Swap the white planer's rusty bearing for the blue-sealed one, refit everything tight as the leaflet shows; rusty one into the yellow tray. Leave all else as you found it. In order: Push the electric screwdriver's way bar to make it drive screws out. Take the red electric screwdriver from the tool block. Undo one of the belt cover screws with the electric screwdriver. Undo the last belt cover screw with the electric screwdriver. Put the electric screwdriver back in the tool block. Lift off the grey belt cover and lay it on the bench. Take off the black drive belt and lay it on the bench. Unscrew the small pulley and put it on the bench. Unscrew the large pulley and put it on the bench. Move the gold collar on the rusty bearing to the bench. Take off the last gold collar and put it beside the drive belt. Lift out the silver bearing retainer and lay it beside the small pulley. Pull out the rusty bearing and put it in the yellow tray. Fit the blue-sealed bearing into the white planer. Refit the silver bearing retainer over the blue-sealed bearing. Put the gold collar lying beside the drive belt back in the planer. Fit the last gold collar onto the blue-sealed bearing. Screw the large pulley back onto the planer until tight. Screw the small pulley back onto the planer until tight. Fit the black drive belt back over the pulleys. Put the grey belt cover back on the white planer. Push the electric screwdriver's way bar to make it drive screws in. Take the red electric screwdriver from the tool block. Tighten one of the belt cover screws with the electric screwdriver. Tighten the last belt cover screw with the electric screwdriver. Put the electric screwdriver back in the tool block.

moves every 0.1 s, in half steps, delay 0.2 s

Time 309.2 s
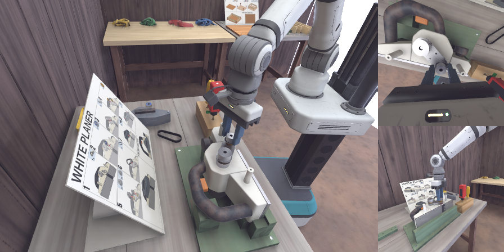C539 R535597353500600500446500584032e592496413

R500500500500620500500
R500500500500622500500
R500500500500622500500
R501500502500620500500
R501500502500620500500
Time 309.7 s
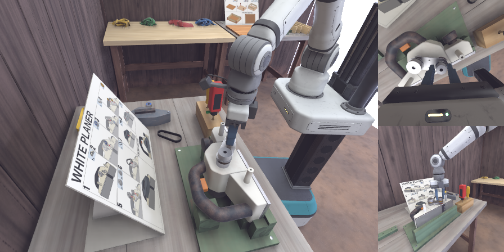C539 R535597353500600500541500591032e592496414

R500498500500622500500
R500498500500622500500
R500500500500620500500
R500500500500620500500
R500500500500620500500
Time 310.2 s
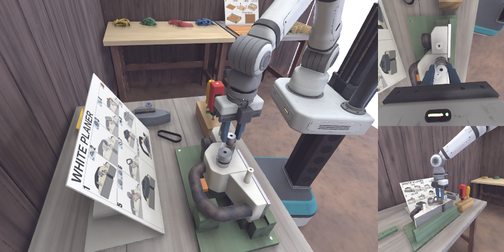C539 R535597353500600500599500511032e592495414

R502500499499622498500
R502500499499622498500
R500498500500622500500
R500498500502620499500
R501500502500620500500
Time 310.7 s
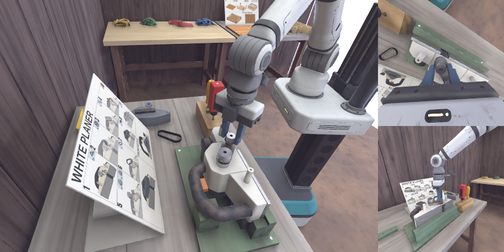C539 R535597353500600500551500414032e592496414

R500500500500620500500
R500500500500622500500
R500500500499622498500
R500500500500614500500
R500498500500574500500
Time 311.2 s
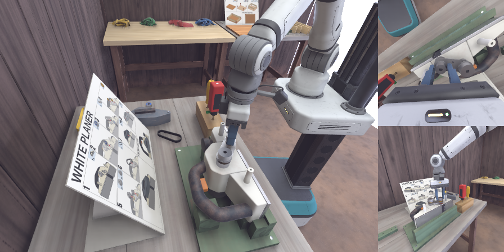C539 R535597353500600500461500408032e592496414

hold
R500498500500506500500
hold
R500498500500500500483
hold
